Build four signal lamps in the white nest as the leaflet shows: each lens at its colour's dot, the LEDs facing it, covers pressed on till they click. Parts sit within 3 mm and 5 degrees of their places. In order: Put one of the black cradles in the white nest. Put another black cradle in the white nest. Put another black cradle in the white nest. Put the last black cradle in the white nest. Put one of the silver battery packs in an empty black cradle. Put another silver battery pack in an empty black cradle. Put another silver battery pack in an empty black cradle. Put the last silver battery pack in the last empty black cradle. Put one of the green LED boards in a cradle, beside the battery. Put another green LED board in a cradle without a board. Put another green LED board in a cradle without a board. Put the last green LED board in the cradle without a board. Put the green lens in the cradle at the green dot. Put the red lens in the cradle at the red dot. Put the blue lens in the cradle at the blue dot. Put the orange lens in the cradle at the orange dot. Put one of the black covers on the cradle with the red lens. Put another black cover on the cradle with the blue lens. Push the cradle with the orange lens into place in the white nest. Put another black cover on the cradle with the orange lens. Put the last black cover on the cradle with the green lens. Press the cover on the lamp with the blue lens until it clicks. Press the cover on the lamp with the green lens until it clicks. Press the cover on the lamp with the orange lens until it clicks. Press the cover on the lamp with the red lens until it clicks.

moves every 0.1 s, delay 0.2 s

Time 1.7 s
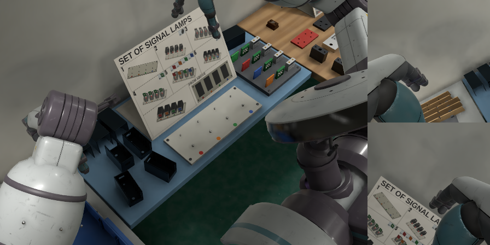C552 R511695495500600501425499567119t521486652i530630654m506630655e623699516 L434699389499600500575500434119t522514652i530370654m506370654e429710280

R499480500e500481498 L500480500e501485504
R499483501e500483498 L500483500e502487504
R499488501e502485497 L500488501500500499500e503489501
Re503491498 L499494501e503494501
L499500501e502500502
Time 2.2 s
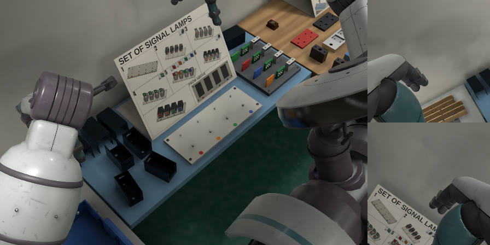C552 R511684496500600501425499567119t521486652i530630654m506630655e623687514 L434688389500600500575500434119t522514652i530370654m506370654e430700282

L500502500499500500500
R500498501500500500500 L500499500
R500499500
hold
B500499500
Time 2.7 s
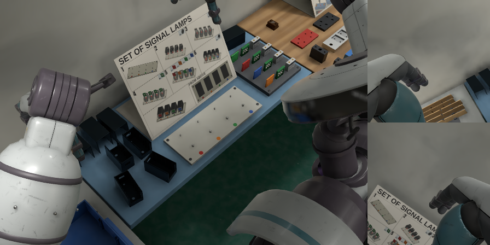C552 R511684496500600501425500567119t521486652i530630654m506630655e624686514 L433688389500600499575499434119t522514652i530370654m506370654e431700282

R500499500 B498495499
B496490498
B493484497
B491479496
B489474495
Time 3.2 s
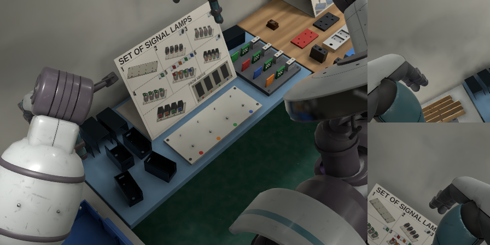C552 R515684498500600501426500567119t521486652i530630654m506630655e628686516 L437688392501600499575499433119t522514652i530370654m506370654e434700285

B488470494
B487467494
B486465494
B485464493
B485463493
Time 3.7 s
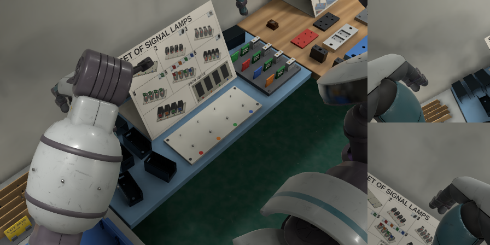C552 R534684507500600501427500569119t521486652i530630654m506630655e648686522 L454688403500600499573499432119t522514652i530370654m506370654e449700296

B485464493
B486466494
B487469494
B489472495
B491476496
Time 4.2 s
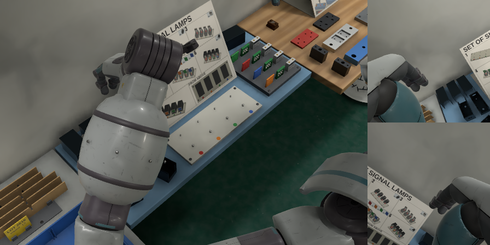C552 R555684517500600501429500570119t521486652i530630654m506630655e666686528 L473688414500600499572499430119t522514652i530370654m506370654e463700306

B492480496
B494486497
B497492498
hold
hold
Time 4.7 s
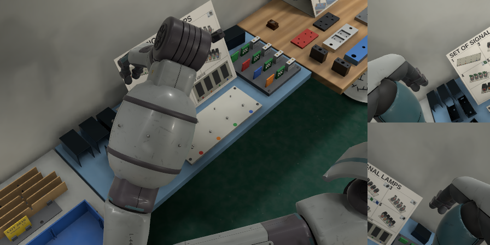C552 R568684522500600500430499571119t521486652i530630654m506630655e681686533 L484687421500600499571499429119t522514652i530370654m506370654e474700314

hold
hold
hold
hold
hold
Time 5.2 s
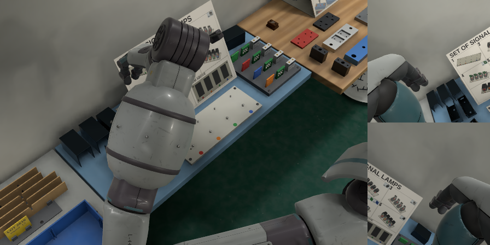C552 R567684522500600501430500571119t521486652i530630654m506630655e682686533 L484688421500600499571499429119t522514652i530370654m506370654e474700315

R498502498498500501500
R497504495496500502500
R497506492494500503500e504502499
R496507489492500504500e507502499
R495508486489501505500e510504499
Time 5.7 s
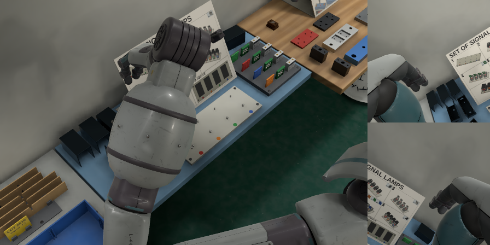C552 R567685521498600497430501571119t521486652i530630654m506630655e682687533 L484688421500600499571499429119t522514652i530370654m506370654e474700315

R494510482486501507500e511508498
R494510479483502508500e512509497
R494509476480502508500e514509497
R494507473477503508500e515506496
R495505470474504508500e517508496
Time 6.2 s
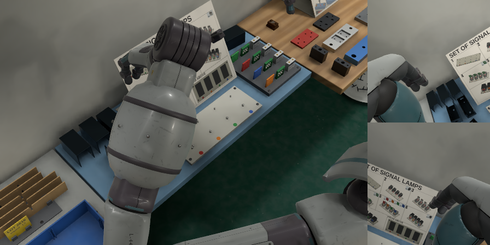C552 R563690510487595473431511571119t521486652i530630654m506630655e687690532 L484688421500600499571499429119t522514652i530370654m506370654e474700315

R495501468471506509500e519510495
R496498468467508508500e521510494
R497491469464509507500e522508493
R498487472461510506500e524508492
R498483475458512505500e525509492
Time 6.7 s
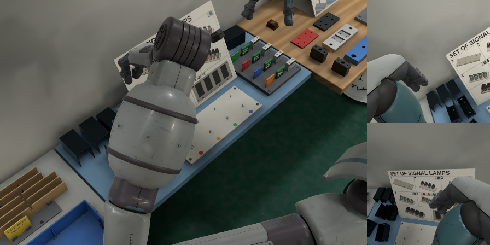C552 R560689492469567432435537566119t521486652i530630654m506630655e695694530 L484688421500600499571499429119t522514652i530370654m506370654e474700315

R499478481455513504500e526508491
R500475489452514502500e527506489
R500472498450515500500e527504489
R501473507448516498500e527503488
R501476517446517496500e527503488
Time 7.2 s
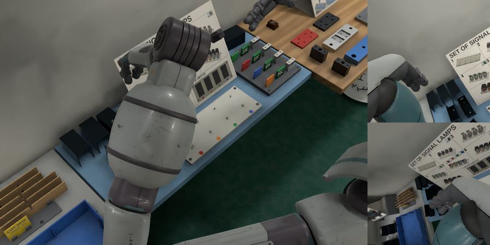C552 R558675481447499415444575534119t521486652i530630654m506630654e708698526 L484687421500600499571499429119t522514652i530370654m506370654e474700315

R501479528444518495500e527499487
R501487537443518494500e526498487
R503495546442518494500
R506505552442519493500
R509517555442519492500
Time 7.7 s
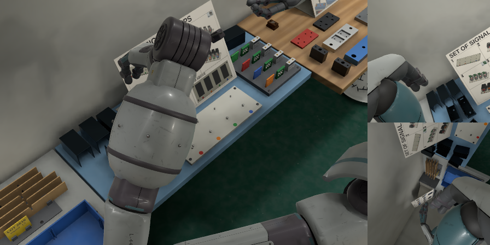C552 R557662496424442471451581467119t521486652i530630654m506630654e721698519 L484687421500600499570499429119t522514652i530370654m506370654e474700315

R512527555442520493500
R516538553443521493500
R521547550444522493500
R526554544446523493500
R531561537448524493500
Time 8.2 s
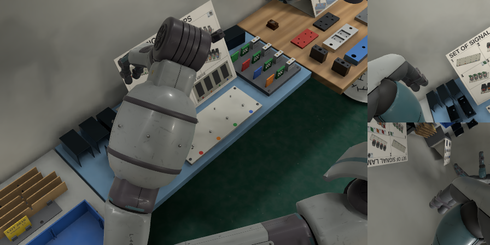C552 R564677529423469556437524427119t521486652i530630654m506630654e734694512 L484688421500600499570499429119t522514652i530370654m506370654e474700314

R536564529451526493500
R540564520453527494500
R543561512456527494500
R543555505460526494500
R541547500463525496500
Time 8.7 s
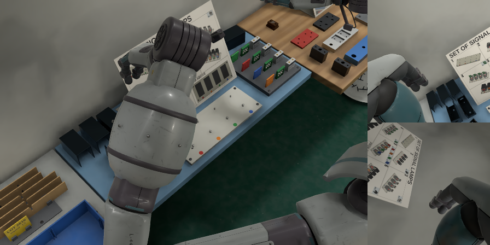C552 R583713546458544580409477465119t521486652i530630654m506630654e742686507 L484688421500600499570499429119t522514652i530370654m506370654e474700314

R537538497467524497500
R533530495470523498500
R530523494473522500500e506490493
R527518494476521501500
R524513494478519501500
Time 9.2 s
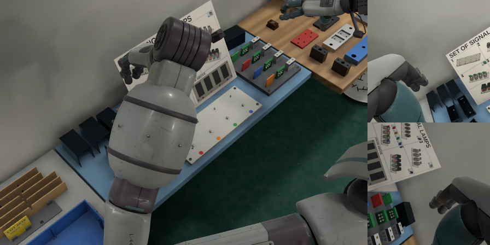C552 R607737543492589544407478528119t521486652i530630654m506630654e748675501 L484688421500600499571499429119t522514652i530370654m506370654e474700315

R521511493481517500500
R518509493483516500500
R515508494486514500500
R513506495488512500500
R511504495490510500500e504498496
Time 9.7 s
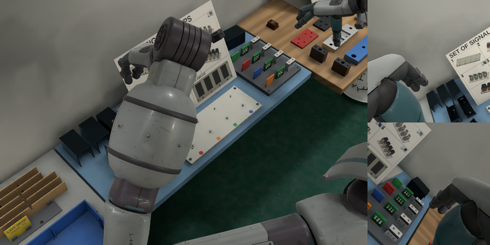C552 R617743539499599515420490559119t521486652i530630654m506630654e750671498 L484688421500600499571499429119t522514652i530370654m506370654e474700315

R509503496493508500500
R506502497495505500500
R503501498497503500500
R501501500
hold
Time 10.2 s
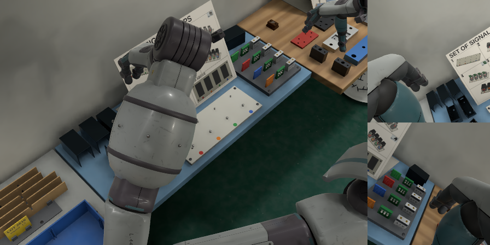C552 R622745536500600500430499571119t521486652i530630654m506630654e752668496 L484688421500600499571499429119t522514652i530370654m506370654e474700315

hold
hold
L498511494t500497501i500503501m500503500e505491477
L495524487t500494501i500506501m500507500e510491458
L492535479t500491501i500509501m500509500e516498447
L491542475t500490500i500509500m500510500
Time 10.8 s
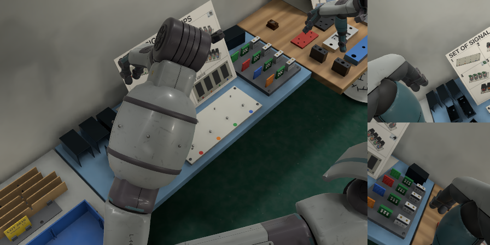C552 R622746536500600500430500572119t521486652i530630654m506630654e752668496 L483691420500600498571499429119t522512652i530372654m506372654e476698306

L491544475501500500500t500490500i500509500m500510500
L491546475t499490500i500510500m500511500
L491545476t500490500i500510500m500511500
L491545475501500500500t500489500i500510500m500511500
L491545475t500489500i500510500m500510500
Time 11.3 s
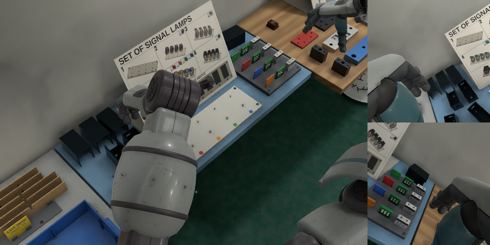C552 R622746536500600500430500572119t521486652i530630654m506630654e752668496 L479711408500600499570499429090t522497653i530387655m506387654e486697283

L490544475t500493500i500503500m500502500
L490543476t500501500m500501500
L491540478501500500500t500501500i500502500m500502500
L493532483t500497500m500502500
L495523487t501483498i500511499m500505499
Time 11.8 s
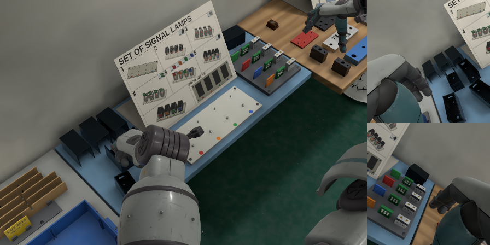C552 R622746536500600500430500572119t521486652i530630654m506630654e752668496 L474735395500600499570499429067t522485653i530398655m506398654e500680261

L497513493t500498500i500501500m500501500
hold
Li500496500
hold
Rt500502501i500499501m500498500 L500500501500499500500t500499500i500502500m500502500
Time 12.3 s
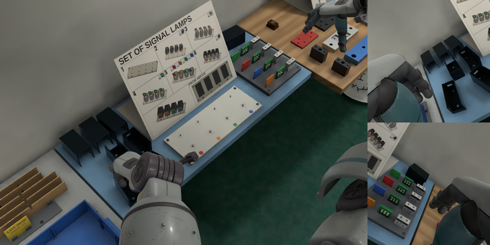C552 R622746536500600500430500572119t521486652i530630654m506630654e752668496 L472745390500600500570500429059t522480653i530402655m506401654e504672257

Rt500505501i500495501m500495500 L497503509500494500500t500497500m500501500
Rt500508501i500492501m500492500 L493505518500487500500t501489499i500507499m500503499
Rt500509501i500492500m500490500 L490507524500483500500t500498500i500502500m500502500
Rt500510500i500495498m500489500 L490507526500482500500t500494500i500505500m500503500
Rt500510500i500497498m500489500 L491507525499482500500t499504500i500498500m500501500
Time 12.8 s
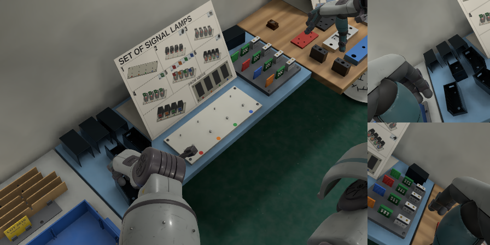C552 R622745536500600500430500572111t522492653i530621656m506625654e752668496 L471746393500600500576500435055t522479653i530404654m506402654e500680261

Rt500510500i500496499m500490500 L492506525499482501500i500498500
Rt500510500i500493500m500490500 L491505525499481501500
Rt500511500i500491500m500489500 L491506526500481501500
Rt500510500i500490500m500489500 L491506526499482501500e485536548
Rt500510500i500490500m500489500 L492507526499482500500
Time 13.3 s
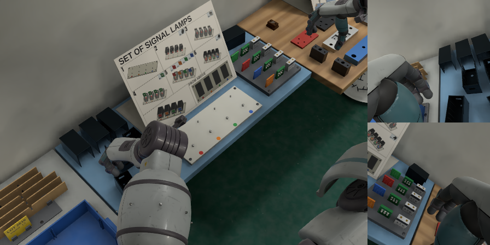C552 R622745536500600500430500572078t522510653i530610655m506606654e752668496 L465750407501600501595500468055t521480653i530405654m506405654e487712286

Rt500509500i500489500m500490500 L491506525499482500500
Rt500509500i500489500m500489500 L491507525499482501500
Rt500509500i500489500m500489500 L491506525499482501500
Rt500509500i500489500m500495500 L492507525499482501500
Rt500508500i500495500m500495500 L492507525500483501500e495511544
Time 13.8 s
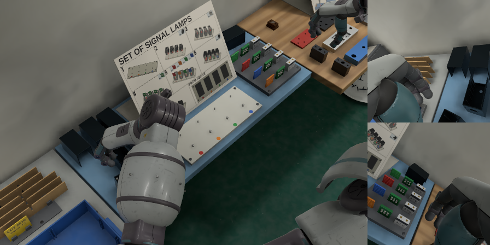C552 R622746536500600500430500572049t522523653i530595655m506590655e752668496 L461753419501600500600499497055t521480653i530404654m506404654e483724306

Rt500503500i500495500 L493507524500484500500e488488536
Ri500498500m500499500 L493508523499483500500e482467532
Rt500507498i500493499m500497499 L492509522499482501500e482460532
Rt500502500i500498500m500499500 L492512521500482500500e486464532
Rt500505499i500497499m500498499 L492515520500482500500e490472532
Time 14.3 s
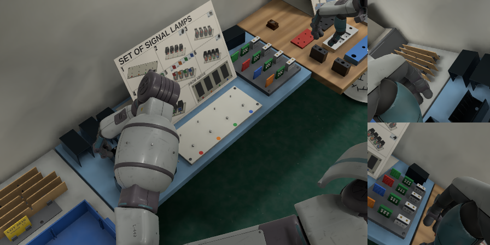C552 R622745536500600500430500572030t522532653i529583655m506582655e752668496 L457758433500600500595500532055t521480653i530404654m506404654e476719331

Rt500498500i500501500m500501500 L493518517500483500500e494480531
Rt500498500 L495521514500483500500e497486528
L497522509500486500500e499491521
L499521505500492500500e499492513
L500514502e499494505
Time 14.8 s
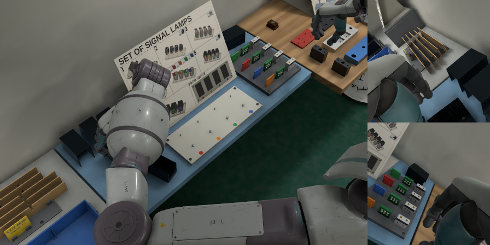C552 R622746536500600500430500572026t522535653i529581654m506581654e752668496 L453768442500600500580500560055t521480653i530404654m506404654e473709346

L500505500
hold
L500500500
hold
L499506499501499500500e499497499
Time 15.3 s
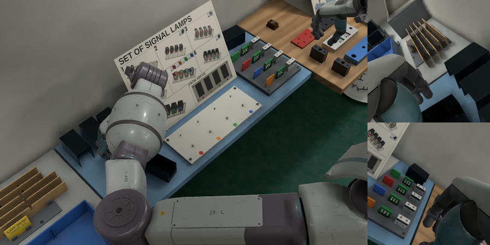C552 R622746536500600500430500572026t522534653i529581654m506581654e752668496 L453772442500600500577500564055t521480653i530404654m506404654e473707347

L498514496501498500500e498494498
L498518496e499497499
L499518498t500499500e501502501
L501513500i500501500
L502506501t501495500i500503500m500501500
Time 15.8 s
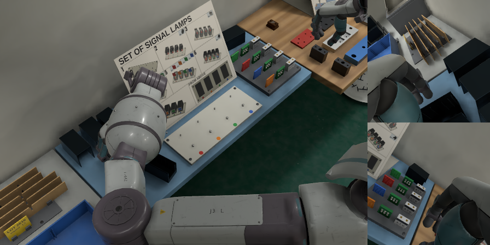C552 R622746536500600500430500572026t522534653i529581654m506581654e752668496 L452777441500600500576500565055t521480653i530404654m506404654e473706347

Lt501491499i500506499m500503500
Lt501486499i500509499m500505500
Lt501488498i500508499m500505499
Lt500489498i500509499m500505499
L500490500m500505499
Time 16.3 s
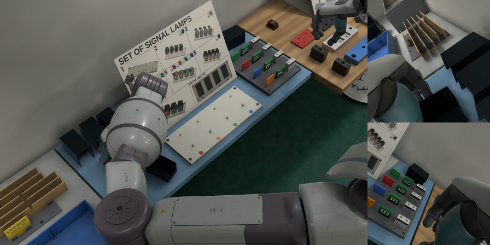C552 R622746536500600500430500572026t522534653i529581654m506581654e752668496 L453781442500600500576500565044t522473653i530409654m506407654e473707347

L500475500t501489498e496479500
L501460501e493458502
L501450500e493446502
L507456500500507500500e496456497
L514468501499516500500e498471489
